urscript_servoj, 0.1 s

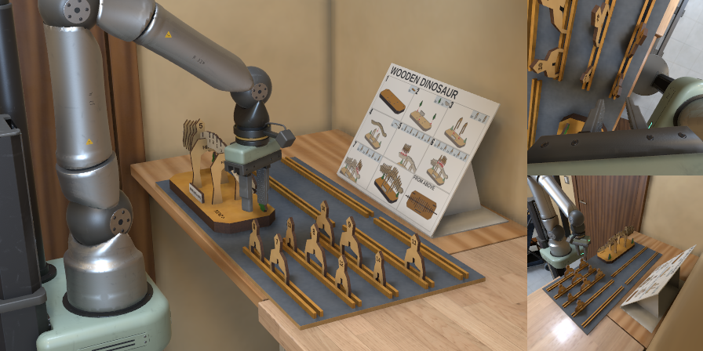R joints -27 -9 -28 135 -5 54 67, 335 -17 128, 0 1 -100, -91 -42 -1, 34. Torso joints 514. Base. Camera -283 -1441 750, 38 86 -34, 91 -42 -3
servoj([-0.4712, -0.1650, -0.4865, 2.3519, -0.0877, 0.9351, 1.1761])
rq_move(175)
set_torso([0.514])
set_base([0.000, 0.000, 0.0000])

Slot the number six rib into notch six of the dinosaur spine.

servoj([-0.4556, -0.1573, -0.4991, 2.3804, -0.0916, 0.8986, 1.1706])
